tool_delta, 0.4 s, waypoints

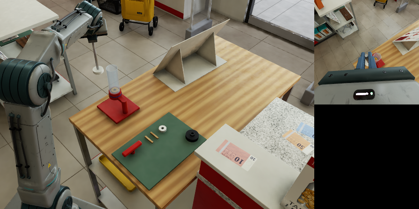R -250 603 967, -17 74 65, 97 0 24, 9. Camera 1044, 0 71 71, 100 0 0

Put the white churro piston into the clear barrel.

R519555527499500499492
